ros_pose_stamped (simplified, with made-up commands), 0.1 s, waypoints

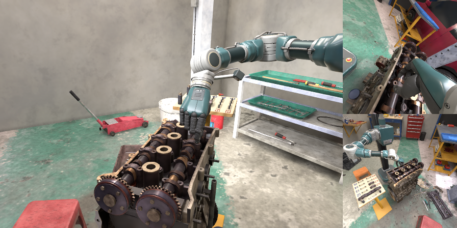R 463 -49 783, 1 0 -100, 0 100 0, 14, tips 15 26 124, 15 67 126, 6 43 74, -10 40 66, -21 39 59. Base. Camera 340 568 1102, 30 -88 -37, -95 -32 1
pose: {position: {x: 0.4629, y: -0.0492, z: 0.7833}, orientation: {x: -0.001, y: 1.000, z: 0.000, w: 0.003}}
gripper: {position: 0.0138}
thumb: {thumb_x: 0.0152, thumb_y: 0.0265, thumb_z: 0.1241}
index: {index_x: 0.0148, index_y: 0.0672, index_z: 0.1257}
middle: {middle_x: 0.0063, middle_y: 0.0433, middle_z: 0.0743}
ring: {ring_x: -0.0099, ring_y: 0.0400, ring_z: 0.0658}
little: {little_x: -0.0211, little_y: 0.0391, little_z: 0.0595}
base: {forward: 0.0000, left: 0.0000, turn_left: 0.000}

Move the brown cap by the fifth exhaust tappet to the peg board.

pose: {position: {x: 0.4650, y: -0.0518, z: 0.7699}, orientation: {x: 0.004, y: 1.000, z: 0.002, w: 0.003}}
gripper: {position: 0.0137}
thumb: {thumb_x: 0.0154, thumb_y: 0.0265, thumb_z: 0.1241}
index: {index_x: 0.0147, index_y: 0.0668, index_z: 0.1256}
middle: {middle_x: 0.0064, middle_y: 0.0435, middle_z: 0.0736}
ring: {ring_x: -0.0100, ring_y: 0.0400, ring_z: 0.0659}
little: {little_x: -0.0208, little_y: 0.0392, little_z: 0.0595}
base: {forward: -0.0002, left: 0.0001, turn_left: 0.000}
